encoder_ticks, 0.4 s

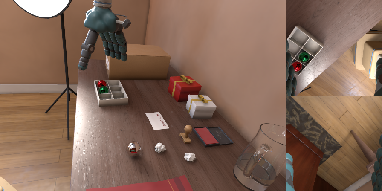R joints 51 12 49 14 -98 -84, 662 -241 967, 0 0 -100, 0 100 0, 156, tips 0 -96 181, 43 93 184, 14 93 184, -14 93 184, -43 93 184. L joints 0 70 105 -109 95 -75, 382 523 1041, 0 0 -100, 0 -100 0, 156, tips 0 97 180, 43 -93 183, 14 -93 183, -14 -93 183, -43 -93 183. Torso joints 666. Camera 833 -4 1287, -37 78 -50, 86 49 13
2626,2189,2607,2211,930,1092,156,0,-96,181,43,93,184,14,93,184,-14,93,184,-43,93,184,2052,2848,3248,808,3132,1191,156,0,97,180,43,-93,183,14,-93,183,-14,-93,183,-43,-93,183,666

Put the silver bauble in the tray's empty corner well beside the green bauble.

2628,2189,2603,2210,931,1092,156,0,-96,181,43,93,184,14,93,184,-14,93,184,-43,93,184,2076,2805,3240,765,3154,1152,145,0,84,180,43,-81,183,14,-81,183,-14,-81,183,-43,-81,183,666
